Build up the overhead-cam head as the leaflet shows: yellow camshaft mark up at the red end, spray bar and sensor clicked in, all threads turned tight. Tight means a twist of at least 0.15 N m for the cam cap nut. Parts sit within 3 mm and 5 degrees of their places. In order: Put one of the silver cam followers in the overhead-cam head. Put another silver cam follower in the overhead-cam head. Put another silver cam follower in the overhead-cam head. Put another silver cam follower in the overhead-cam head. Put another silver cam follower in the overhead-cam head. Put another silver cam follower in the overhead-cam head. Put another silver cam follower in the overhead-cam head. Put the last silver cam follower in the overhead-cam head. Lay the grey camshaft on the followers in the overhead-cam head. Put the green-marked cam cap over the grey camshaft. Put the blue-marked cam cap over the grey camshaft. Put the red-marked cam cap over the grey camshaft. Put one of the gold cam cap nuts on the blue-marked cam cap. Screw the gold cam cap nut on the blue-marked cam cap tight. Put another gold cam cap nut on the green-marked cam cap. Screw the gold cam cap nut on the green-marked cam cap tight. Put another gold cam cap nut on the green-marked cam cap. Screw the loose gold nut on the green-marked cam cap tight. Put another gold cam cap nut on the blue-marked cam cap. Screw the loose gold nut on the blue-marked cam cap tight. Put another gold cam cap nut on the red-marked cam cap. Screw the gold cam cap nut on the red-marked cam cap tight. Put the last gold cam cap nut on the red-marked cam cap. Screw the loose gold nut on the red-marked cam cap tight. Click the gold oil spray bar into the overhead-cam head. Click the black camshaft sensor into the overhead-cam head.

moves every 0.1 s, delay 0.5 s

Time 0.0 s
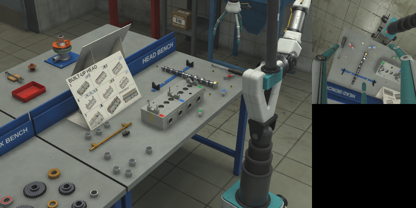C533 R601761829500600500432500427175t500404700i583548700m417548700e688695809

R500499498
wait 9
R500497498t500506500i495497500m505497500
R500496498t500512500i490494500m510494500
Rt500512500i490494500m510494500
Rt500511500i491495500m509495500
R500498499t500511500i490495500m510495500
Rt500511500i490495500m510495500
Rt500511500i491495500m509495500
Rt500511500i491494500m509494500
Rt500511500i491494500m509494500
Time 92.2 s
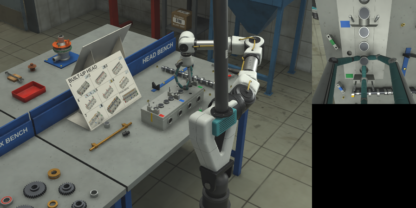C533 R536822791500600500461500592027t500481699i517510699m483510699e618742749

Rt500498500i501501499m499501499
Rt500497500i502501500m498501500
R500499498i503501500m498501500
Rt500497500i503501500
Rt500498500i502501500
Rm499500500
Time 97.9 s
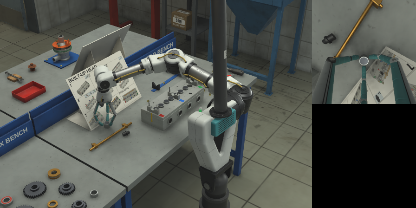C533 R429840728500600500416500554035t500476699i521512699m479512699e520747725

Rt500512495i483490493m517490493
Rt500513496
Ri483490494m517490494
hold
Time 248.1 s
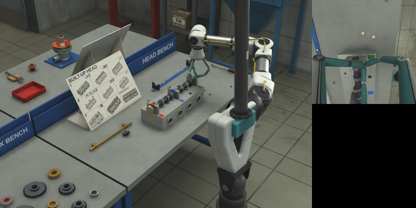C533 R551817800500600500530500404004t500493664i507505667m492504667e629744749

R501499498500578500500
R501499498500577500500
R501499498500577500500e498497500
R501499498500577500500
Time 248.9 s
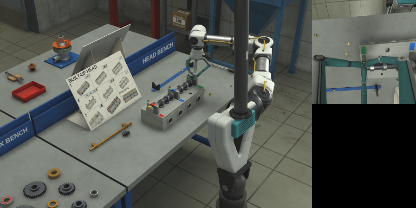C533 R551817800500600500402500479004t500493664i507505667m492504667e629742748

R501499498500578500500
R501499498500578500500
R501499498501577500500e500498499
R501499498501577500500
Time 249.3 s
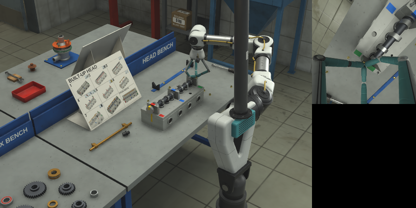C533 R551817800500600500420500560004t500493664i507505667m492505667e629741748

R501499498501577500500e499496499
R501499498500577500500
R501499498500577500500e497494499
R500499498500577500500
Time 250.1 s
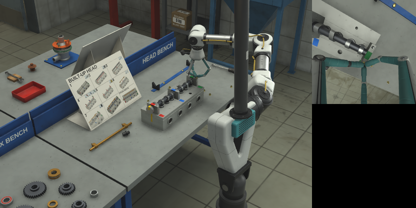C533 R551817800500600500564500577004t500493665i508505667m492504667e628738748

R500499498500502500500t500499500i501500500m499500500
R500499498500477500500t500499500i501501500m499501500e499500500
R500499498500452500500t500498500i502501500m498501500
R500499498500434500500t500497500i502501500m498502500
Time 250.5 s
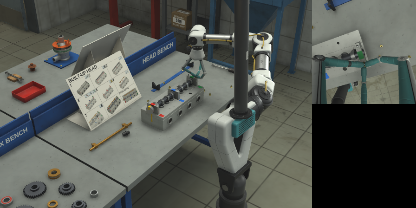C533 R552817800500600500600500501004t500493665i507505667m492504667e627737747

R500499498500426500500t500496500i503501500m497502500e499506502
R500499499500424500500i502501500m498501500
R500498499500423500500t500499500e501504500
R500498498500422500500t500499502i501501500m499500500
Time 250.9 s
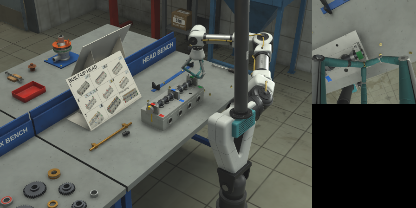C533 R552817800500600500600500505006t500492664i509505667m491505667e628737747

R501498498500422500500t500498502
R501499498500422500500t500498502e500504501
R500498499500422500500t500499501m500501500
R500498499500422500500t500499501
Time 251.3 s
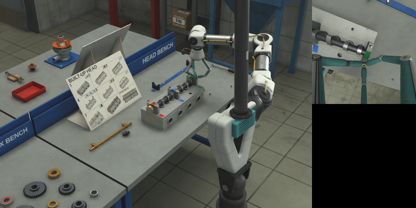C533 R551817800500600500566500575013t500488664i512507667m488507667e628738748

R500498498500422500500e498505502
R500499498500423500500
R500498498500423500500
R500499498500422500500e498503501
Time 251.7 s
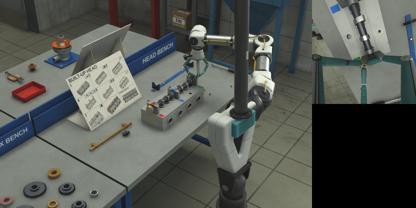C533 R552817800500600500485500599016t500486667i512508667m487507667e629740748

R500499499500422500500
R500498499500422500500
R500498499500422500500e498505501
R500498498500422500500
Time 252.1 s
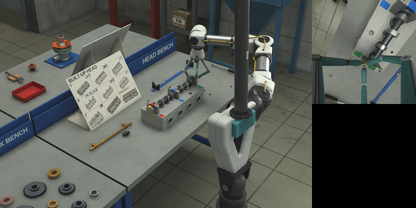C533 R552817800499600500415500553016t500486667i512508667m488507667e629741748

R500499498500422500500e498503501
R500498498501423500500
R500498498501423500500
R500499498500422500500e499504500
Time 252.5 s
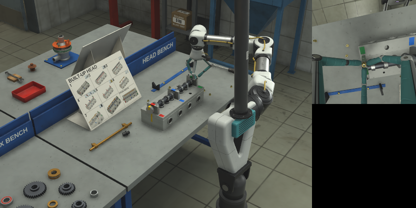C533 R552817800500600499405499469016t500486667i512508667m488507667e629742748

R500499499500426500500t500502500i498498500m502499500
R500498499500445500500t500505500i496497500m504497500
R500498498500468500500
Rt500505500i496498500m504497500
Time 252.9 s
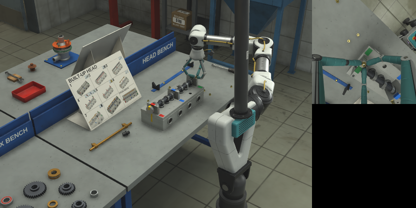C533 R551817800500600499462499408016t500486667i512508667m488507667e629743748

R500499498500495500500t500499500i496498500m504498500
Rt500501499i498499499m502499499
Rt500505496i495497496m505497496
R500499499t500510494i491495493m509495493
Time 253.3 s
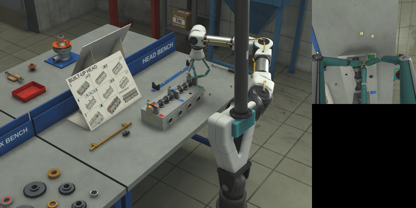C533 R551817800500600499534499406010t500489667i510505667m490506667e629744749

Rt500508495i491495494m509495494
R500499499501513500500t500505498
R500499499501536500500t500504499e498497500
R500499499500557500500
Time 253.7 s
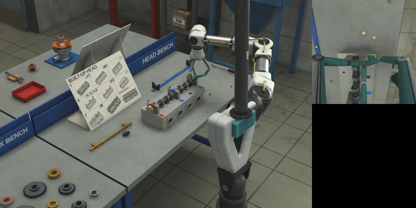C533 R552817800500600499542499409007t500489667i508504668m492504668e629745749

R500499499500570500500t500505498i490494493m511494493
R500499499500575500500i489494493e499497499
R501499499500577500500
R501499498500577500500
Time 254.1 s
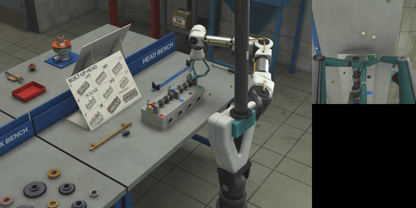C533 R551817800500600500535500406004t500493665i508504667m492504667e629745749

R501499498500577500500e498497500
R501499498500577500500
R501499498500577500500
R501499498500578500500e498497500
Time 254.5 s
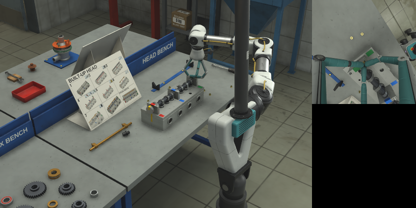C533 R551817800500600500462500408004t500493665i508505667m492504667e629744749

R501499498500578500500t500504499m512494492
R501499498500578500500
R501499498500577501500e499497500
R501499498500577501500
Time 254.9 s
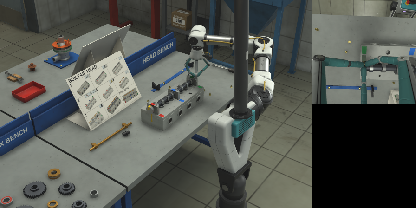C533 R551817800500600500405500469004t500493665i508505667m492504667e629742748

R501499498501577500500
R501499498500577500500t500504500i488494492m512494492e499496499
R501499498500577500500
R501499498500577500500
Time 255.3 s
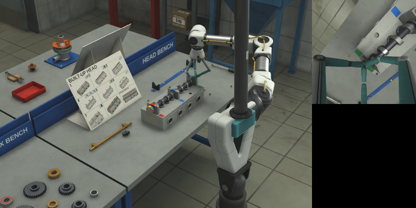C533 R551817800500600500415500552004t500493665i508505667m492505667e628741748

R500500498500577500500e498496499
R500500498501578500500
R500500498501578500500
R500500498500577500500e498495499
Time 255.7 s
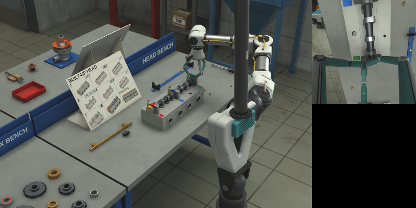C533 R551817800500600500483500599004t500493665i508505667m492505667e628740748

R500500498500577500500
R500500498500566500500
R500500498500548500500
R500500498500527500500t500502500i494497496m507497496
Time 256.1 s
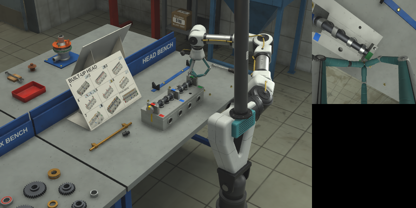C533 R551817800500600500555500583004t500493666i508505667m492505667e628739748

Rt500499500i499500500m501500500
R500500498500490500500i501500500m499500500
R500500498500464500500t500498500i502501500m498501500e498502501
R500500498500441500500t500497500i503502500m497502500
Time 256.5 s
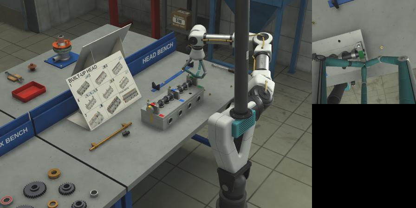C533 R552817800500600500600500507004t500493666i508505667m492505667e628737747

R500500498500428500500t500496501i503502500m497502500e499504501
R500499498500423500500t500495501
R500498498501422500500
R500498498501422500500e501505501
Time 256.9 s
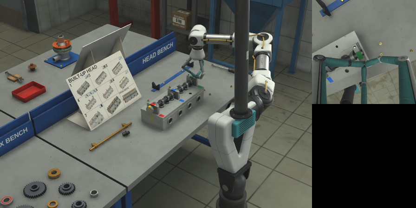C533 R552817800500600500600500498005t500493665i508505667m492505667e628737747

R500498498500422500500i501500500m499500500
R500498498500423500500t500499501
R500499498500423500500e500505501
R500499499500422500500m500501501
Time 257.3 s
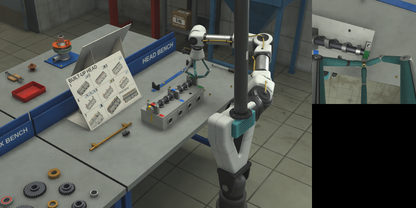C533 R552817800500600500573500568013t500488666i511507667m489507667e628738748

R500498499500422500500
R500498499500422500500e498503501
R500499498500422500500
R500498498500422500500
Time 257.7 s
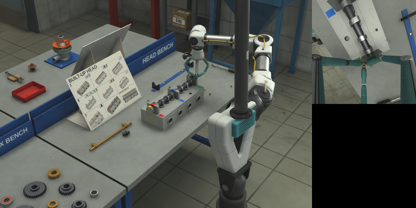C533 R552817800500600500496500600015t500486667i512507667m488507667e629740748

R500498498500422500500e498503501
R500499498500423500500
R500499499500423500500
R500499498500422500500e498504501
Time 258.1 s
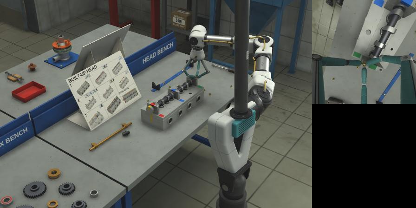C533 R552817800500600500421500562016t500486667i512507667m488508668e629741748

R500499499500422500500
R500498498501422500500
R500498498501422500500e499504501
R500498498500422500500
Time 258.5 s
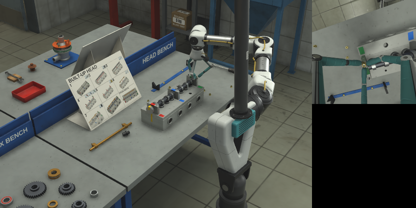C533 R551817800499600500400499490016t500486667i512507667m488508668e629742748

R501499499500422500500e498503501
R500499499500435500500t500505501i496498501m504497500
R500498499500457500500
Rt500505500i496498500m504497500
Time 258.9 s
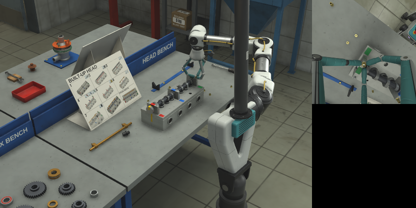C533 R551817800500600499452499412016t500486667i512507667m488508668e629743749

Rt500501500i495497500m501499500
R500499498501497500500t500503498i498498498m503499498
Rt500506496i494496496m507496495
Rt500508495i492495494m509495494
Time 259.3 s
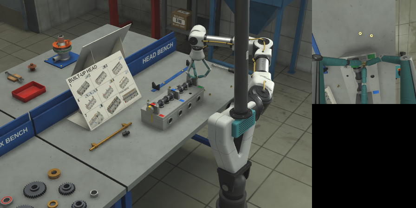C533 R551817800500600499530499405011t500488668i510506668m490506668e629744749

R500498498500500500500
R500498498500504500500t500508495i490495494m510494494
R500498498500522500500t500512492i485491489m516491489
R500499498500542500500t500512493i481489486m519489487e499498499
